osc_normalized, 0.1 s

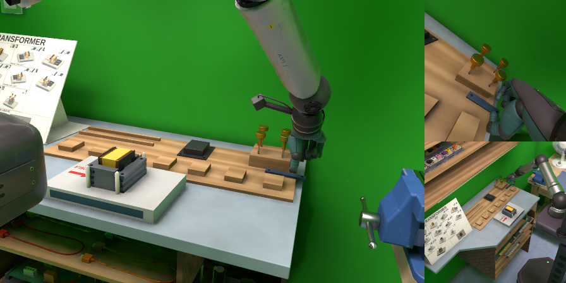R 675 -301 29, 0 0 -100, 100 -3 0, 15, tips 17 26 106, 17 67 107, 6 44 74, -10 40 66, -21 39 60. Base. Camera -103 -341 361, 89 29 -34, 33 -94 6

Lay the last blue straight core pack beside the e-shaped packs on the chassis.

[-0.002, 0.000, -0.043, 0.012, 0.010, 0.014, 0.69, 0.000, 0.000, 0.000, 0.000, 0.000, 0.000, 0.000, 0.000, 0.000, 0.000, 0.000, 0.000, 0.000, 0.000, 0.000, 0.000, 0.000, 0.000]
